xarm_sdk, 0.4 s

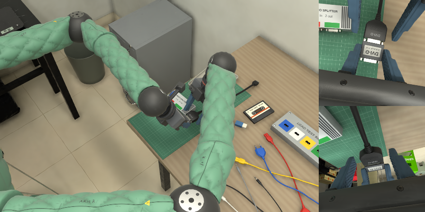R 796 -196 97, -50 -1 -86, 1 -100 0, 62. L 750 -197 99, 50 0 -87, 0 -100 0, 39. Camera 396 -703 1009, 28 53 -80, 85 -53 -5
right.set_servo_cartesian([796.3, -196.3, 96.7, 179.9, 30.1, 0.8])
right.set_gripper_position(481)
left.set_servo_cartesian([750.3, -196.6, 99.2, 179.9, -30.0, 0.2])
left.set_gripper_position(300)

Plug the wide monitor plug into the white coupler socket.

right.set_servo_cartesian([798.1, -196.4, 99.4, 179.9, 30.0, 0.8])
right.set_gripper_position(524)
left.set_servo_cartesian([750.3, -196.8, 99.6, 180.0, -30.0, 0.2])
left.set_gripper_position(225)
